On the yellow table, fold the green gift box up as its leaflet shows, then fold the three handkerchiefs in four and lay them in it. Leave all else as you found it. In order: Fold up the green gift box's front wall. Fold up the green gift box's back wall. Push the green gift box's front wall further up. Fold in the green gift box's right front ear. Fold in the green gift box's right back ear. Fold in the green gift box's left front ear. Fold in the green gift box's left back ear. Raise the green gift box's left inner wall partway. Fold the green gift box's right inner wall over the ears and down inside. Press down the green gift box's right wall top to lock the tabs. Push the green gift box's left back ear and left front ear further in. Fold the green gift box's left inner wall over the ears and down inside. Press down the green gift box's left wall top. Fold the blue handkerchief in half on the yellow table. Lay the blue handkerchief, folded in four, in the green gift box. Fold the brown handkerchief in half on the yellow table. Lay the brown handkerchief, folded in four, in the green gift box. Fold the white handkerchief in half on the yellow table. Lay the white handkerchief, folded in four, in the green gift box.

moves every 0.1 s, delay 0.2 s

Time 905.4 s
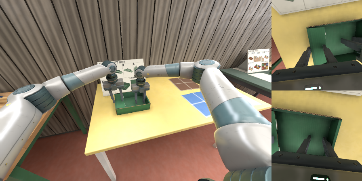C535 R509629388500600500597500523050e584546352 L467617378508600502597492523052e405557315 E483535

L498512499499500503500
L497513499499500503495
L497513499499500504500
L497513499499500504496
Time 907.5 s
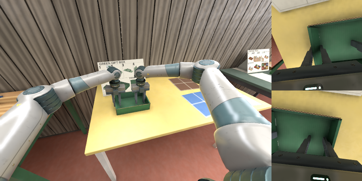C535 R509629388500600500597500523050e584546352 L464627378497600499597503523027e408560316 E483535

L493505498
L493505498499500503500
L493505498499500502500
L493505498500500501490
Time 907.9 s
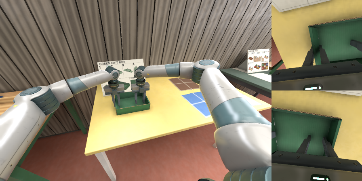C535 R509629388500600500597500523050e584546352 L464626377499600500597501523021e406560315 E483535

L493505498500500501500
L493506498500500501491
L494506498500500501492
L495506499500500501500
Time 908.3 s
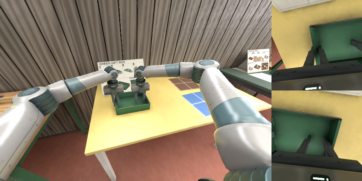C535 R509629388500600500597500523050e584546352 L463626377501600501597499523016e404561314 E483535

L495506499
hold
L496506499499500501495
L496506499499500501495
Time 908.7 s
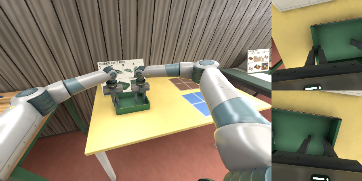C535 R509629388500600500597500523050e584546352 L463626377502600501597497523012e404561314 E483535

hold
hold
L497506499500500501495
L497506499500500500495
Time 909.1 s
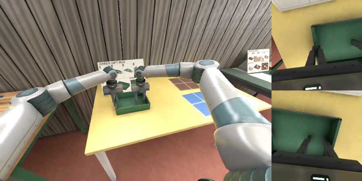C535 R509629388500600500597500523050e584546352 L462626377502600501597498523010e404561314 E483535

hold
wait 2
L496505499500500502500
L495505499499500503500
L494504499499500505500
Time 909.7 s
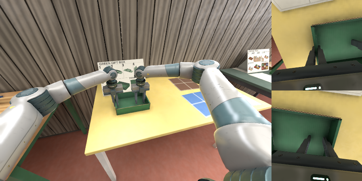C535 R509629388500600500597500523050e584546352 L462626377501600501597498523009e404561314 E483535

L494504498499500505500
L494504498499500504500
hold
L494504499499500503500
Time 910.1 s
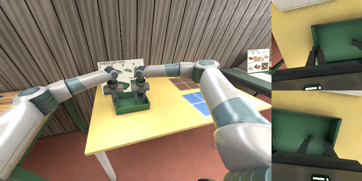C535 R509629388500600500597500523050e584546352 L462626377499600500597501523009e405560315 E483535

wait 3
L494505498499500503510
L493506498499500503504
L496506499
L496504499
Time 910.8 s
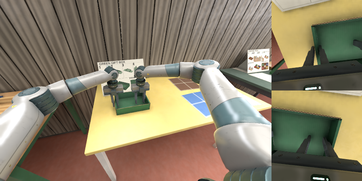C535 R509629388500600500597500523051e584546352 L462627377498600499597502523014e405561315 E483535

hold
hold
hold
hold
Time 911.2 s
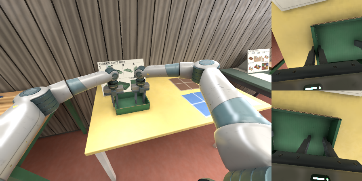C535 R509629388500600500597500523051e584546352 L461628377497600499597503523014e406561315 E483535

hold
L498501499500500499504
L499499500501500498500
L501493500501500497500
L501486500
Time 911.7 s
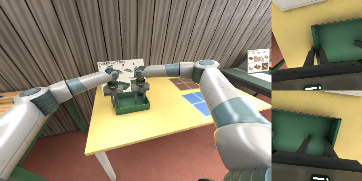C535 R509629388500600500597500523051e584546352 L461628377498600499597502523018e405561315 E483535

L501478500e500486501
L500473500
L500471500
L500470500
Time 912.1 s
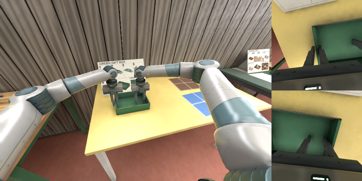C535 R509629388500600500597500523051e584546352 L461623377499600500597501523018e404558314 E483535

L500473500
L499478499
L496485498
L493492498
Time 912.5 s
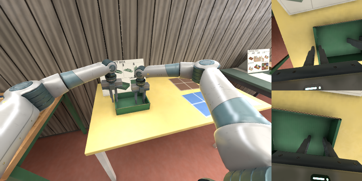C535 R509629388500600500597500523051e584546352 L462614377499600500597500523018e405553314 E483535

L493499498
L495503499
L497504499
hold
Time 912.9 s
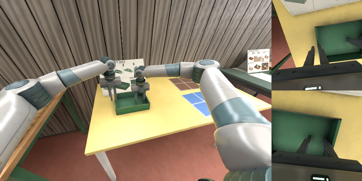C535 R509629388500600500597500523051e584546352 L460612376499600500597501523018e403552314 E483535

hold
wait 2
L501501500
L501503500500500499500
L501505500
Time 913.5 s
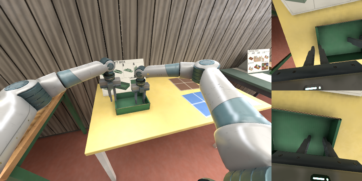C535 R509629388500600500597500523051e584546352 L459613376499600500597501523018e403552314 E483535

L500506500
L500507500
hold
L500505500
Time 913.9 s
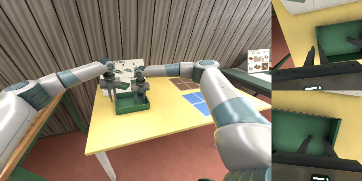C535 R509629388500600500597500523051e584546352 L460613377501600500597499523017e403553314 E483535

hold
hold
L499505499
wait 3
R502501499 L498495499499500501503
R502491499 L497485499499500501505
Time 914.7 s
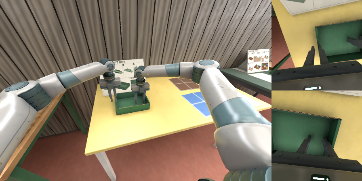C535 R509629388500600500597500523051e584546352 L460613377501600500597499523018e402553314 E483535

R502479499 L495477498500501500500
R501466499 L494472497500503500500
R499456497501503500500 L491473495500507500500
R498453498501506500500 L489477495500511500505
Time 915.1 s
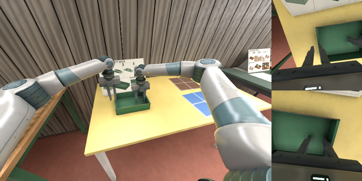C535 R509625387501600500597500523051e585543350 L459608375500600500598500522023e402550312 E483535

R497455498500509500500 L486481496500515500500
R496457499500511500500e494477497 L483483497500517500503
R494461499500514500500 L480484497500518501500
R492466499500518500500 L478485497500519500500
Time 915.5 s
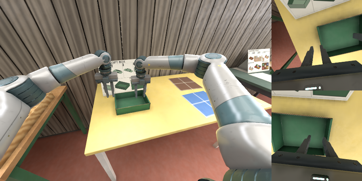C535 R509610387500600500599500515051e585536349 L455601375500600500600500508031e399547311 E483535

R490470500500520500500 L477486496500520500500
R487473502500522500500 L475487497500521500506
R484476504500522500500 L474488497500521501500
R482478505500523500500 L475489498500521501503e489493493
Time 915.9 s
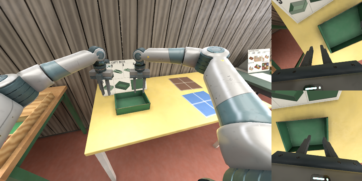C535 R506600388500600500600500494051e582530349 L447597374500600500599500486037e395545309 E483535

R481481505500523500500 L476490498500521501500
R481483505500523500500 L477491498500521500500
R481486504500523500500 L480491498500522500500
R482489503500524500500 L482492499500522500503
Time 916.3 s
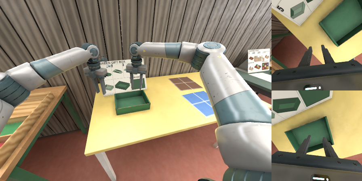C535 R500594390500600500595500468051e575526349 L440594374499600500593501463040e391542306 E483535

R482491502500524500500e476492501 L484492500500522500500
R482492501500523500500 L485492500500522500500
R482493501500523500500 L486492500500521500500
R482494500500522500500 L486493499500521500503
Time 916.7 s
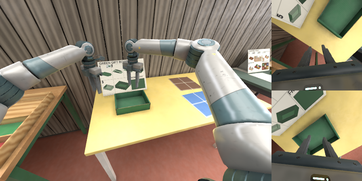C535 R495590391500600499583499444051e569523349 L434591374500600500581500441043e389542305 E483535

R482495500500522500500 L487494499500520500500
R483495500500521500500 L488494500500520500500
R483495500501521500500 L490494500501519500500
R483496500501520500500 L491495500501519500500
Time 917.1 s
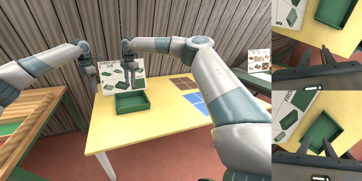C535 R489589391500600499567499426051e563522349 L430589374500600500565500424046e387541304 E483535

R484496499501519500500 L492496500501518501500
R485497499500518500500 L492497500500517501504e500497499
R485497499500517500500 L493497501500516500500
R486498499500516500500 L494497501500514500500
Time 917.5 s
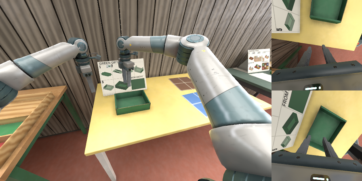C535 R484588392501600499549499413051e557520349 L427588375499600500548501412050e386541303 E483535

R487499498500514500500 L495498500500513500500
R489499498500513501500 L496499500500512500500
R493499498
hold
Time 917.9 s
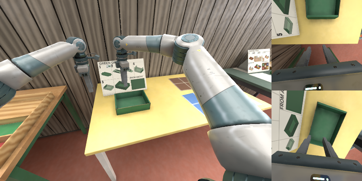C535 R479588392500600499534499406051e553520349 L425588375500600500533500406050e386540303 E483535

R499499499501502500500
hold
hold
hold
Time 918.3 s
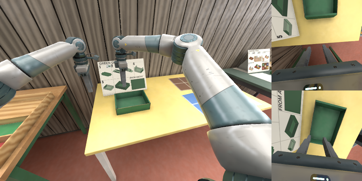C535 R478588392500600499529499404051e552520349 L425588375500600500530500405050e385540303 E483535

hold
hold
R501498498 L501498498
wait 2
R501499498
hold
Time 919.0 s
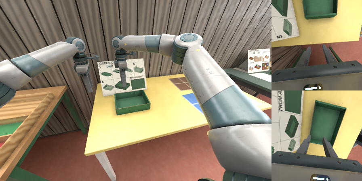C535 R478587391500600500529500404051e552520349 L425588375500600500530500405050e385540303 E483535

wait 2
E493501
E472505
E441510
E407515
E379520
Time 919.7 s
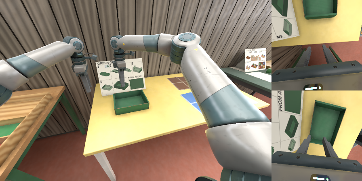C536 R468587390500600500535500406051e545519352 L416587370500600500536500407050e381540295 E479536

E360523
E353524
E359523
L501499499 E378520
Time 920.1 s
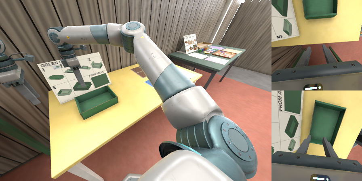C540 R393585354500600500577500436051e478518359 L357585312500600500577500437050e363538229 E450540

E407515
E443509
hold
hold
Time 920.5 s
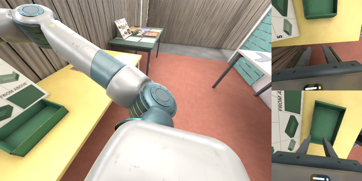C545 R345584287500600500598500481051e417516332 L334584232500600500598500482050e380537163 E420545

hold
hold
hold
hold
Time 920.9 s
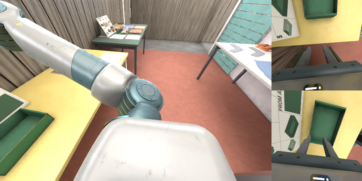C546 R342584277500600500599500487051e411516327 L334584222500600500599500488050e384536156 E417546

E501500
E512499
E535498
E566497
E598495
E625493
E644492
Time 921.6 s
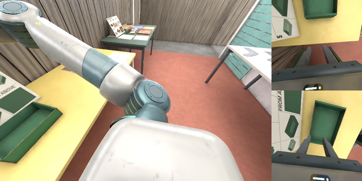C545 R352584303500600500596500470051e429516341 L336584250500600500596500471050e373536176 E427545

E655492
E657492
E649492
E632493
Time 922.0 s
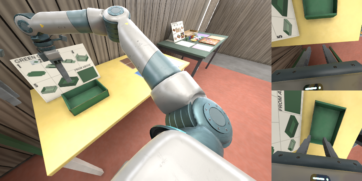C543 R422584375500600500561500421051e507517361 L378584341500600500562500421050e366537259 E462543

E607494
E576496
hold
hold
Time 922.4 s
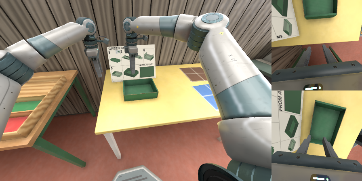C542 R511585393500600500510500400051e576517337 L456585388500600500511500401050e403538325 E494542

hold
hold
hold
hold
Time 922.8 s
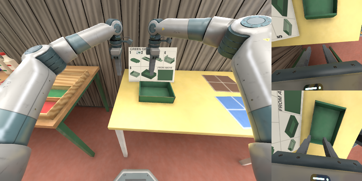C541 R528585391500600500500500400051e586517329 L473585392500600500501500400050e413538334 E500541

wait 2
B499496500
B497491500
B496485500
B494479500
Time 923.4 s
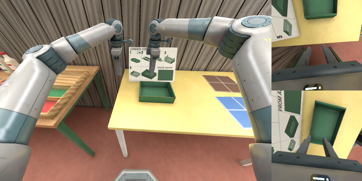C542 R528585391500600499500499400051e587517328 L473585392500600500501500400050e414538334 E500541

B492473500
B491468500
B490463500
B488459500
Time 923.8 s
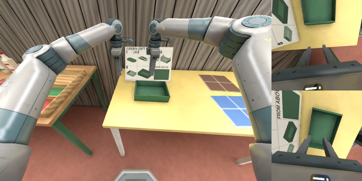C541 R528585391500600500500500400051e587517328 L473585392500600500501500400050e413538334 E500541

B487454500
B486449500
B484445500
B483442500
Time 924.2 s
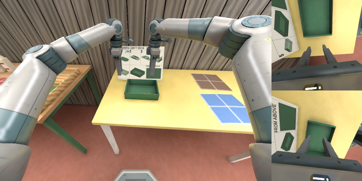C541 R528585391500600500499500400051e587517328 L473585392500600500501500400050e413538334 E500541

B482439500
B482436500
B481434500
B481432500
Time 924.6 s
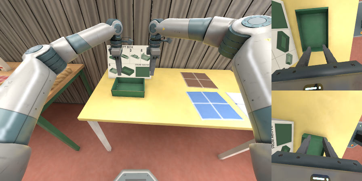C541 R528585391500600500500500400051e587517329 L473585392500600500501500400050e413538334 E500541

B480430500
B480429500
B480429500
B480429500
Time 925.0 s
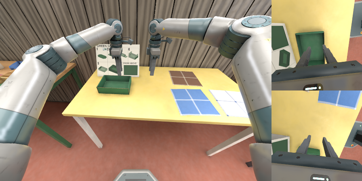C541 R528585391500600500499500400051e586517328 L473585392500600500501500400050e413538334 E500541

B479429500
B480430500
B480432499
B481434499
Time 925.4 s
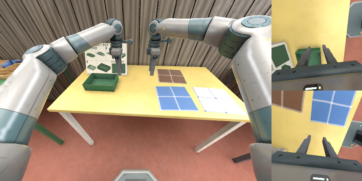C541 R528585391500600500500500400051e586517329 L473585392500600500501500400050e413538334 E500541

B482436500
B483439501
B483442500
B484445500
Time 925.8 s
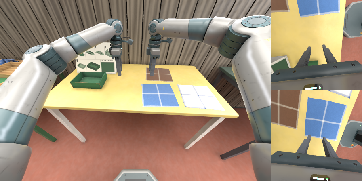C541 R528585391500600500500500400051e586517329 L473585392500600500501500400050e413538334 E500541

B486449500
B487454500
B488459500
B489463500
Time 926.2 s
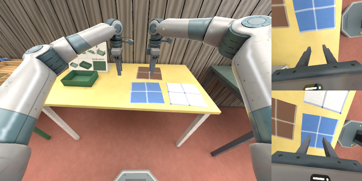C541 R528585391500600500500500400051e586517329 L472585392499600500501500400050e412538334 E500541

B491468500
B493474500
B494479500
B496485500
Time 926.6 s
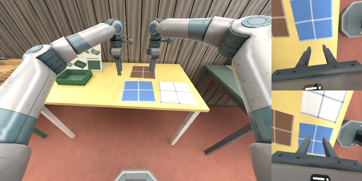C541 R528585391500600500500500400051e586517329 L472585392499600500501500400050e412538334 E500541

B497491500
hold
hold
hold
